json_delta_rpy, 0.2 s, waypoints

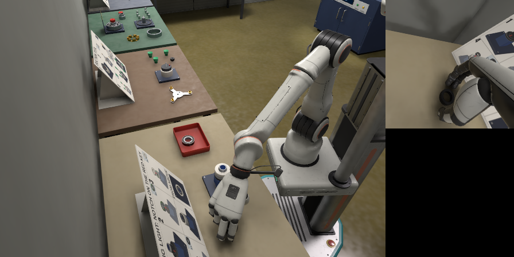R 421 377 21, -1 0 -100, 48 88 0, 63, tips 21 25 177, 34 108 178, 9 110 178, -14 57 94, -30 55 85. Base. Camera 553 853 904, 0 -74 -67, -100 2 -2

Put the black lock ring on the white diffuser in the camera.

{"arm": {"position": {"x": -1.0, "y": -0.6, "z": -2.7}, "rotation": {"roll": -0.1, "pitch": 0.2, "yaw": 0.0}, "grip": 0.43, "thumb": {"thumb_x": 1.0, "thumb_y": 5.5, "thumb_z": -0.5}, "index": {"index_x": 0.0, "index_y": -1.9, "index_z": 0.0}, "middle": {"middle_x": 0.0, "middle_y": -2.2, "middle_z": -0.5}, "ring": {"ring_x": 0.0, "ring_y": 0.0, "ring_z": -3.5}, "little": {"little_x": 0.5, "little_y": 0.5, "little_z": -3.5}}, "base": {"forward": -0.1, "left": -0.1, "turn_left": 0.0}}
